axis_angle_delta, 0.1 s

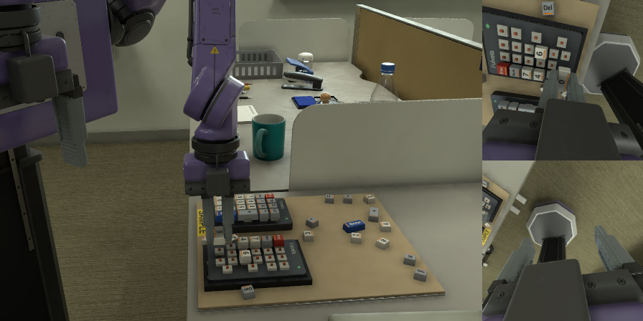R 386 -175 271, 0 0 -100, 0 -100 0, 94. L 400 101 64, 5 -6 -100, -77 -64 0, 17. Base. Camera 794 -404 466, -52 75 -40, 82 57 -1

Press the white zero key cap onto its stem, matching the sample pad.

right position: 0.0 0.0 0.0
left position: 0.0 0.0 -0.3; rotation: -0.37 0.86 0.36 0.2; gripper: 1.5
base: 0.0 0.0 0.0
